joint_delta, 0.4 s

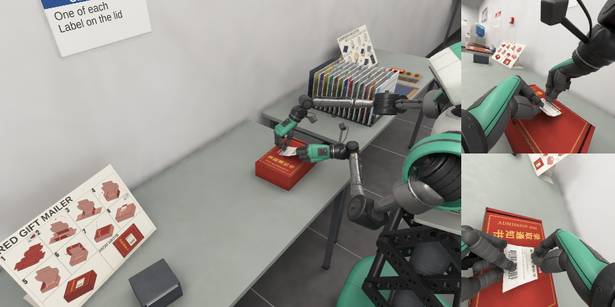R joints 72 24 -63 67 73 -62 -19, 625 -53 103, -3 -3 -100, 60 80 -4, 0, tips 15 45 123, 22 51 125, 6 48 124, -10 41 60, -22 41 54. L joints 37 -1 -66 82 -53 -89 138, 560 -59 112, 86 -18 -47, -37 -86 -35, 0, tips 8 -42 124, 17 -47 124, 6 -43 74, -10 -40 66, -21 -39 59. Torso joints 253. Base. Camera 97 1002 930, 50 -63 -59, -81 -59 -6

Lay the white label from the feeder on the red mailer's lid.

R476522496549484508527501t504527485i497483492m498487492r500501497l500501497 L500500500499500500500500t507499500i499496501m500500500r500500499l500500499 B500500500
